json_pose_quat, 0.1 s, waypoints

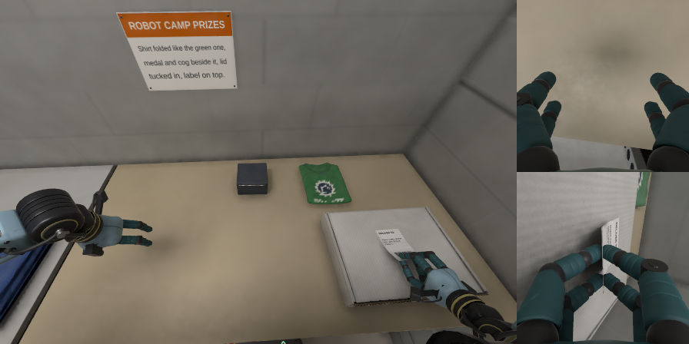R 295 -434 99, 83 1 -56, 56 1 83, 0, tips 19 -6 130, 19 5 130, -19 6 130, -19 -5 130. L 358 334 166, 21 3 -98, 16 -99 0, 99, tips 19 58 131, 19 -57 132, -19 -58 131, -19 58 131. Base. Head -3 49. Camera 130 -4 678, 66 -3 -75, -5 -100 0
{"right": {"position": [0.295, -0.434, 0.099], "rotation": [0.330, 0.621, 0.628, 0.333], "gripper": 0.000, "thumb": [0.019, -0.006, 0.130], "index": [0.019, 0.005, 0.130], "middle": [-0.019, 0.006, 0.130], "ring": [-0.019, -0.005, 0.130]}, "left": {"position": [0.358, 0.334, 0.166], "rotation": [0.009, -0.991, -0.081, -0.107], "gripper": 0.099, "thumb": [0.019, 0.058, 0.131], "index": [0.019, -0.057, 0.132], "middle": [-0.019, -0.058, 0.131], "ring": [-0.019, 0.058, 0.131]}, "base": [0.000, 0.000, 0.000], "head": [-0.052, 0.851]}

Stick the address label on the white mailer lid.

{"right": {"position": [0.294, -0.434, 0.097], "rotation": [0.311, 0.631, 0.636, 0.318], "gripper": 0.001, "thumb": [0.019, 0.004, 0.125], "index": [0.019, -0.012, 0.121], "middle": [-0.019, -0.011, 0.121], "ring": [-0.019, 0.010, 0.122]}, "left": {"position": [0.358, 0.335, 0.166], "rotation": [0.009, -0.991, -0.083, -0.104], "gripper": 0.100, "thumb": [0.019, 0.057, 0.131], "index": [0.019, -0.058, 0.131], "middle": [-0.019, -0.058, 0.132]}, "head": [-0.064, 0.852]}
